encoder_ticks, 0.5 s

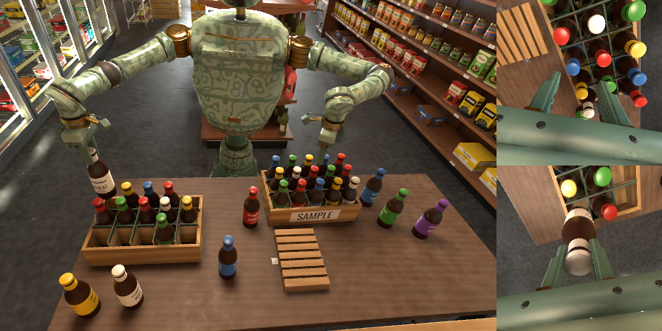R joints 75 43 -52 66 117 -135 -30, 555 -392 333, 0 0 -100, 99 10 0, 30. L joints 85 69 -83 115 123 -111 -27, 402 341 312, 0 0 -100, -95 30 0, 52. Torso joints 432. Base. Camera 1156 114 898, -75 -3 -66, -9 99 6
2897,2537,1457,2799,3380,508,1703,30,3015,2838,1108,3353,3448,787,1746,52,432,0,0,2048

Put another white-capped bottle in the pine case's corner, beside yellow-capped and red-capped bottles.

2863,2535,1470,2800,3339,546,1675,19,3015,2838,1108,3353,3447,788,1746,52,433,0,0,2048
